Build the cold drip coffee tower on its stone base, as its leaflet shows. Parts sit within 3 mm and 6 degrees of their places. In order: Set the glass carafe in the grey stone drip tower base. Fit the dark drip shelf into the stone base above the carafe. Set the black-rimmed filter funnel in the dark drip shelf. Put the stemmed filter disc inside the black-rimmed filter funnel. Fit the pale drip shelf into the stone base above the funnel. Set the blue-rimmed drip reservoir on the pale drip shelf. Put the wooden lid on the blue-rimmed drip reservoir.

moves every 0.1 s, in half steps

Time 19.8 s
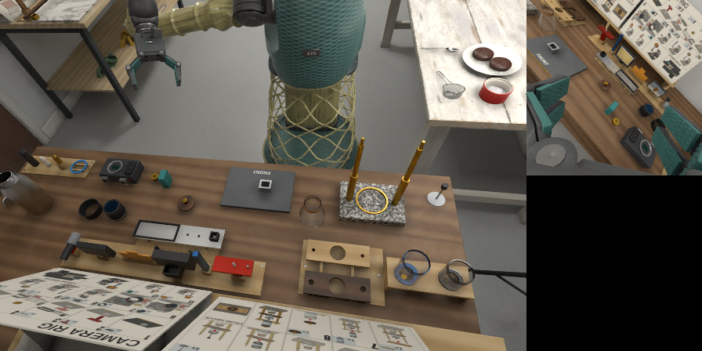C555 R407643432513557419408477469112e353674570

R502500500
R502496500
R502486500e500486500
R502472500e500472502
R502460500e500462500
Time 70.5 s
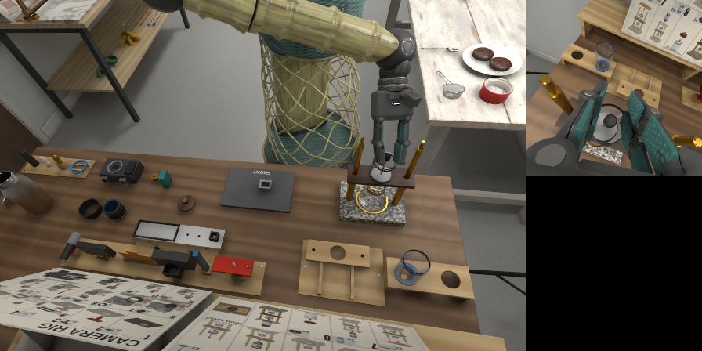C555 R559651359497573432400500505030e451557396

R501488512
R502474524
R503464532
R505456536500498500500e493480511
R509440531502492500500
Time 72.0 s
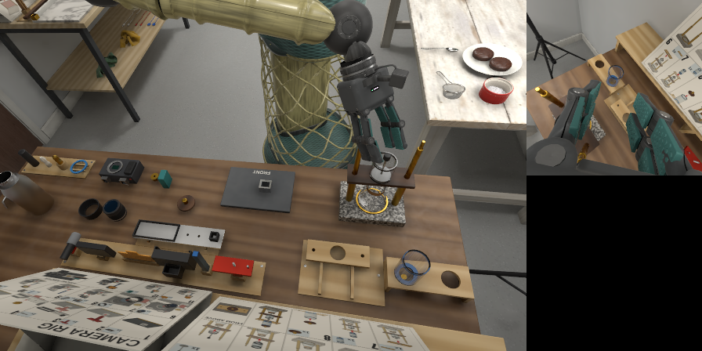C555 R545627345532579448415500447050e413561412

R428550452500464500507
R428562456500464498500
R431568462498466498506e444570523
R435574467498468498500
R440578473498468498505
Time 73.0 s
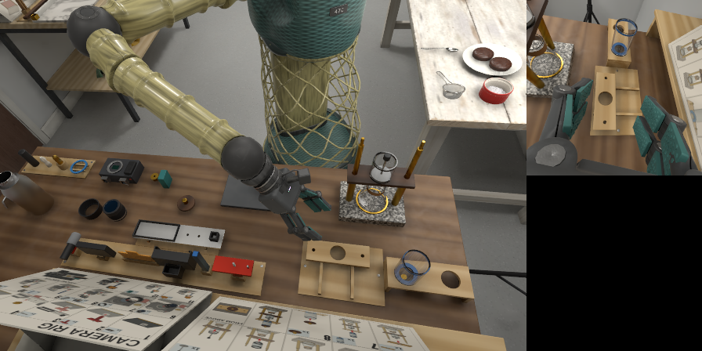C555 R512670328562575476463501407067e391595421

R486594497495472492500
R496580500495478492500
R502566500498484494500
R506544501498490496500
R506526501498494498500
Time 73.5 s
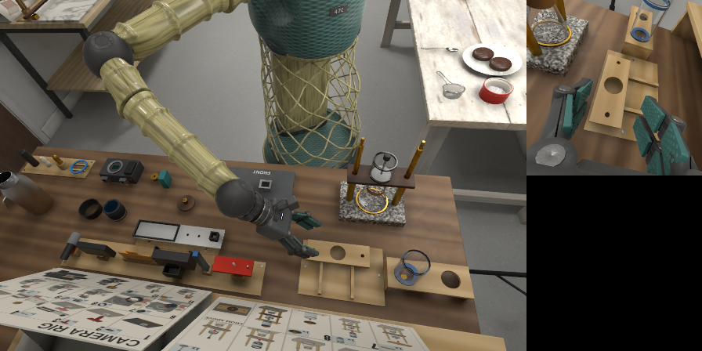C555 R511691327570570487481500402067e393608419

R504512502
R502502500
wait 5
R502498502
hold
hold
hold
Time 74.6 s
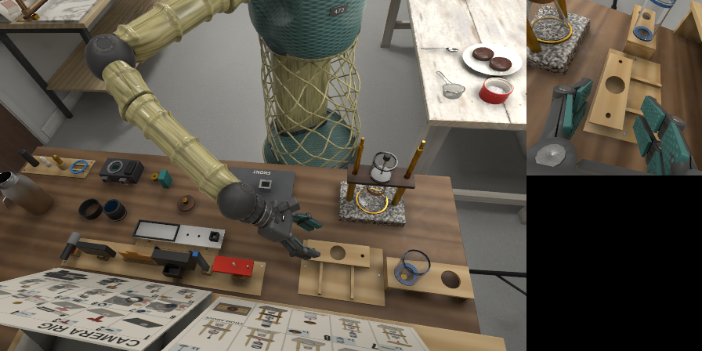C555 R511692328570570487482500402067e393609418

R504506498500500498500
R510518497502498498500
R516532497
R518540497
R512538499
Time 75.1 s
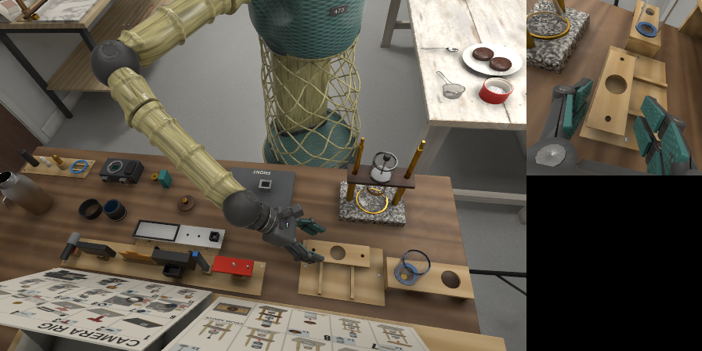C555 R514699327571570489483501401067e396612415

R506534500
R502524500
R502518502
hold
R500500500
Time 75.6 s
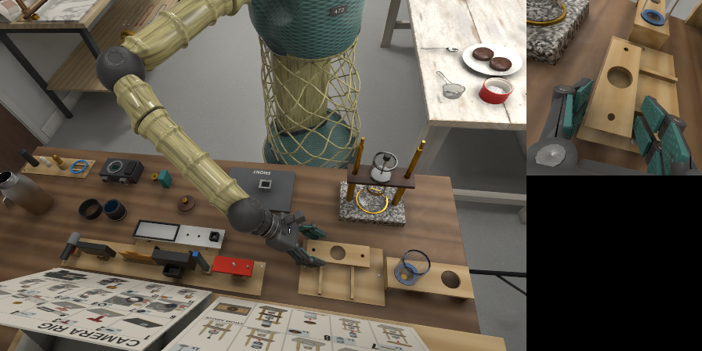C555 R515705327571570488483501401067e398615414

R500498500500500500460
R500500500500500500460
R500500500500500500460
R500500502500500500490
R502500502498500500490
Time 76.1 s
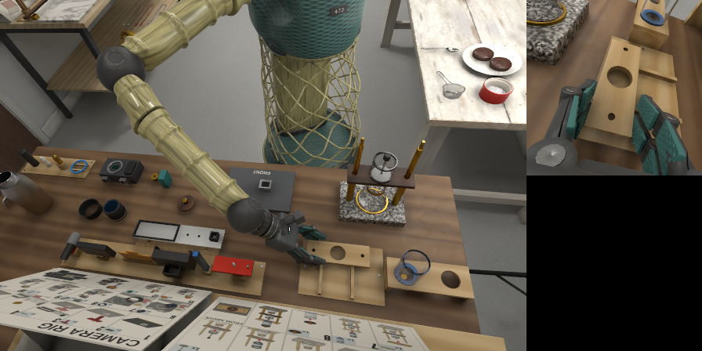C555 R515705327571569488483501401057e398615414

R502500502498500500490
R502500500500500500500
hold
hold
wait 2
R500486502
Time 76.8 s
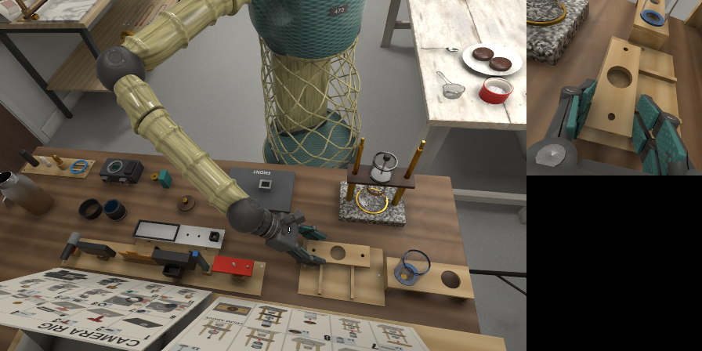C555 R515705327571569488483501401057e398615414

R500470502
R502450502
R506438505
R515424513
R524412522
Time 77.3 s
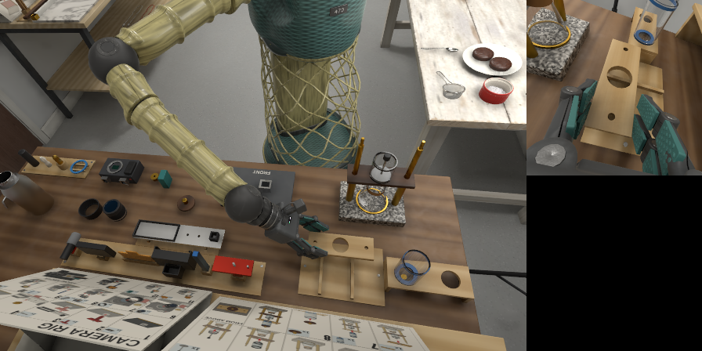C555 R515693327571569488483500401057e395609416

R530406528
R536406527
R536408523
R534406519
R532404519
